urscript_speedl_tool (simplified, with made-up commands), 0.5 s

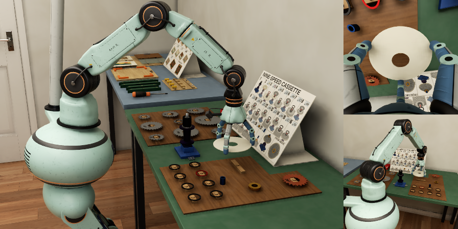R 217 625 1444, 0 100 1, 42 -1 91, 131, tips 0 -74 147, 64 37 147, -64 37 147. Base. Camera 718, 0 33 94, 100 1 0

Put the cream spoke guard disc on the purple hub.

speedl(in_tool([0.168, 0.041, -0.154, 0.00, 0.00, 0.00]), a=5)
rq_move(46)
set_thumb([0.000, 0.000, 0.000])
set_index([0.000, 0.000, 0.000])
set_middle([0.000, 0.000, 0.000])
set_base([0.000, 0.000, 0.000])
